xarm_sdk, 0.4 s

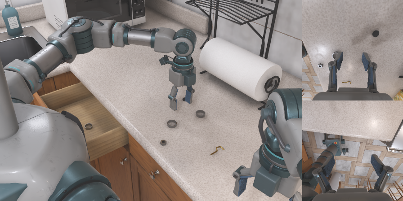R 288 -351 1092, 0 0 -100, 0 -100 0, 96. L 559 86 962, -1 1 -100, 99 -16 -1, 54. Base. Camera -76 -456 1573, 55 60 -59, 72 -69 -3
right.set_servo_cartesian([288.0, -350.8, 1091.7, -180.0, 0.1, 0.0])
right.set_gripper_position(850)
left.set_servo_cartesian([558.8, 86.2, 962.4, -179.6, -0.4, 80.9])
left.set_gripper_position(482)
base.move(0.0, 0.0, 0.0)

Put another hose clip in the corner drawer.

right.set_servo_cartesian([287.9, -350.9, 1091.5, -179.9, 0.1, 0.0])
left.set_servo_cartesian([600.9, 38.6, 958.9, -180.5, -0.7, 80.9])
